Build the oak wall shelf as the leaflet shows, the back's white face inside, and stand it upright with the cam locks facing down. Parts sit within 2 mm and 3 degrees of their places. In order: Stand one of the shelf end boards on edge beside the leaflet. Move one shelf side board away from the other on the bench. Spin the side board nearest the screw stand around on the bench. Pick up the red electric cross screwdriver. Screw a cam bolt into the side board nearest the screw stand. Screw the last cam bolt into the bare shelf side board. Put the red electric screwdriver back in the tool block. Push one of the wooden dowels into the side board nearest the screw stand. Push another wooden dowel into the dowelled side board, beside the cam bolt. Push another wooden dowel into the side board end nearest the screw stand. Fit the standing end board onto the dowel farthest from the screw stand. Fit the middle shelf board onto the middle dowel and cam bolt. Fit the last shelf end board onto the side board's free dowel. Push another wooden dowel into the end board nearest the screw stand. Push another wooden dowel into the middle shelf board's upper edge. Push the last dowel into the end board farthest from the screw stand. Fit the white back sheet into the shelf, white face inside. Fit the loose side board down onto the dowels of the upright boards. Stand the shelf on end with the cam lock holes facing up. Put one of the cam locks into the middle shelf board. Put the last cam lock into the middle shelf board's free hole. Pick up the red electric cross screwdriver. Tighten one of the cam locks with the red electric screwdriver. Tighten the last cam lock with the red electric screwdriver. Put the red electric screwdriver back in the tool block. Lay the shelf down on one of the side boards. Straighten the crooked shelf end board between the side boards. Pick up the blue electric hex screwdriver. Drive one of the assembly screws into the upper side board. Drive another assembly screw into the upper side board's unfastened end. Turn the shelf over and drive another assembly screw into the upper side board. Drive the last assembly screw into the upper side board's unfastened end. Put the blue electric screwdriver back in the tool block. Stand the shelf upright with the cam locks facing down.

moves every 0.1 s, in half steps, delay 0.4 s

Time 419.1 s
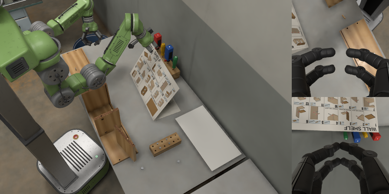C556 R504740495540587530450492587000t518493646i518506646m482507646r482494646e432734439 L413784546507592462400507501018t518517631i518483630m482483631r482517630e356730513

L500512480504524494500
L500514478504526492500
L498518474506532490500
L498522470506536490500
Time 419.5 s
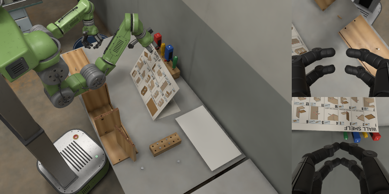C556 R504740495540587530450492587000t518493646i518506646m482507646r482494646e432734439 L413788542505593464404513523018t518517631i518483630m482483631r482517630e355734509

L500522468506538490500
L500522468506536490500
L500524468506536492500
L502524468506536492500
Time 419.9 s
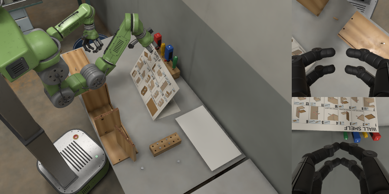C556 R504740495540587530450492587000t518493646i518506646m482507646r482494646e432734439 L413791537503594467411518543018t518517631i518483630m482483631r482517630e354737506

L502524468506534492500
L500520472506530492500
L498516478504524494500
L500516478504524494500
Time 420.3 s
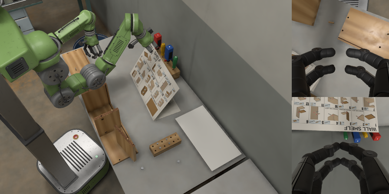C556 R504740495540587530450492587000t518493646i518506646m482507646r482494646e432734439 L413796530501596471428521566018t518517631i518483630m482483631r482517630e352743501

Ri500496498 L500522472504530494500
L502526466506534492500
L502528466506536492500
Rt500503499 L502530464506538492500
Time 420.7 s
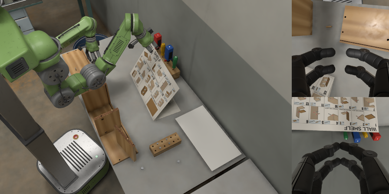C556 R504740495540587530450492587000t518493646i518506646m482507646r482494646e432734439 L414801525500597474446521581018t518517631i518483630m482483631r482517630e351748497

L502530464506538492500
L504530464506536492500
L504530464506536494500
L502532462506538494500
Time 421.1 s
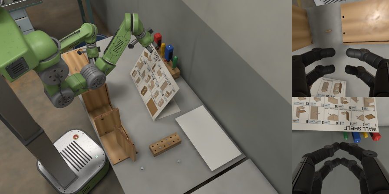C556 R504740495540587530450492587000t518493646i518506646m482507646r482494646e432734439 L414807519499598479468520593018t518517631i518483630m482483631r482517630e349752493

L502532462506538494500
L504532462506538494500
L504532462506536494500
Ri500497499 L504534462506536494500
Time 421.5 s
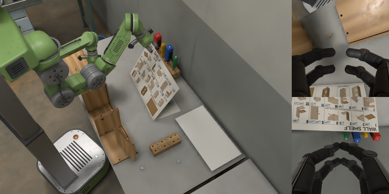C556 R504740495540587530450492587000t518493646i518506646m482507646r482494646e432734439 L415813511498599483496516599018t518517631i518483630m482483631r482517630e346757490

Rt500502499 L504534462506538494500
L504534462506536496500
L504532464506536496500
L504528468506530496500
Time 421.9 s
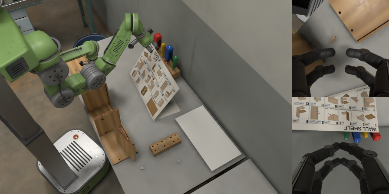C556 R504740495540587530450492587000t518493646i518506646m482507646r482494646e432734439 L416821503498599488525512596018t518517631i518483630m482483631r482517630e344760486

L504522476504522496500
L504522476504522498500
L504528470506528498500
L504530466506530498500
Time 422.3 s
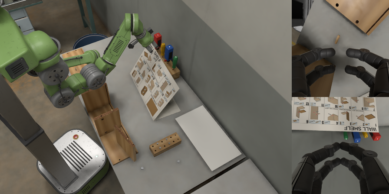C556 R504740495540587530450492587000t518493646i518506646m482507646r482494646e432734439 L418828495498600493551507586018t518517631i518483630m482483631r482517630e343763484

L504528468504530498500
L502518478502520498500
L498508490
hold
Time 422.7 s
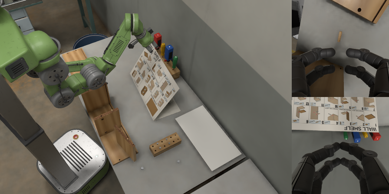C556 R504740495540587530450492587000t518493646i518506646m482507646r482494646e432734439 L419834489499600498566502575018t518517631i518483630m482483631r482517630e343765482

Ri500496498
hold
hold
hold
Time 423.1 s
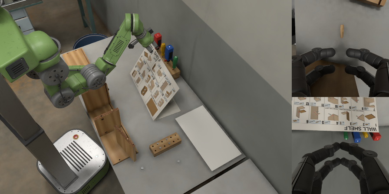C556 R504740495539587530450492587000t518493646i518506646m482507646r482494646e432734439 L420838485500600500576500565018t518517631i518483630m482483631r482517630e344765481

R496498500
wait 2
L494508506
L490520512502502500500
L486526516
L486526516500502498500
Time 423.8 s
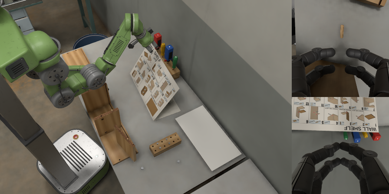C556 R504740495540587530450492587000t518493646i518506646m482507646r482494646e432734439 L420838485500600500576500565018t518517631i518483630m482483631r482517630e344765481

L488528512500502498500
R496498500 L492526508
L496522504
L498518502
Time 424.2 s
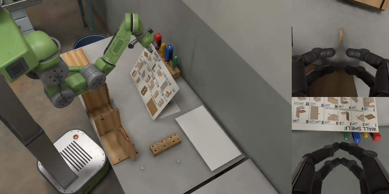C556 R504740495540587530450492587000t518493646i518506646m482507646r482494646e432734439 L418842487499600500577500564018t518517631i518483630m482483631r482517630e343766482

L498516500
L498514498
Ri500497499 L498510498
L498506500
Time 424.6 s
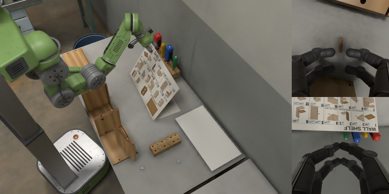C556 R504740495540587530450492587000t518493646i518506646m482507646r482494646e432734439 L417848489500600500577500563018t518517631i518483630m482483631r482517630e342767482

hold
hold
hold
Lt500495500i500505500m500505500r500495500
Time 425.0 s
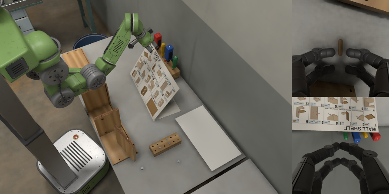C556 R504740495540587530450492587000t518493646i518506646m482507646r482494646e432734439 L417851489500600500577500563018t518517631i518483630m482483631r482517630e343767482

hold
Lm500505500
Lt500497500i500505500m500505500r500495500
Lm500505500
Lt500497500i500504500m500505500r500495500
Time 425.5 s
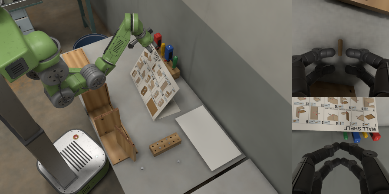C556 R504740495540587530450492587000t518493646i518506646m482507646r482494646e432734439 L417851489500600500577500563015t518515630i518484630m482484630r482516630e343767482

Lt500502500i500499500m500505500r500495500
Lt500502500m500504500r500495500
Lt500499499i500503499m500501499r500499499
Lt500496498i500506497m500504497r500496497
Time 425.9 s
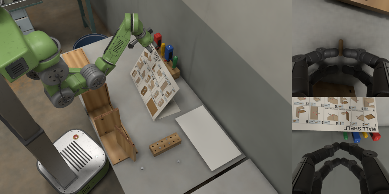C556 R504740495540587530450492587000t518493646i518506646m482507646r482494646e432734439 L417851489500600500577500563005t518511630i518490630m482490630r482510630e343767482

hold
Lt500496499i500505498
hold
Ri500496498 Lt500497499
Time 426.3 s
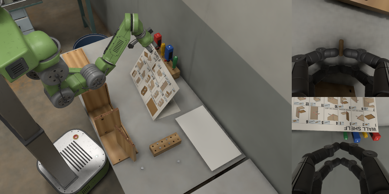C556 R504740495540587530450492587000t518493646i518506646m482507646r482494646e432734439 L417851489500600500577500563006t518511630i518490630m482493630r482507631e343767482

hold
Rt500503499
hold
hold
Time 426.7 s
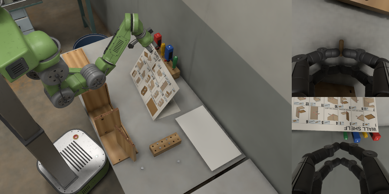C556 R504740495540587530450492587000t518493646i518506646m482507646r482494646e432734439 L417851489500600500577500563002t518510630i518491630m482494629r482506630e343767482

L496494498
L496486498
L498480500
L500478500
L500480500
L498482500
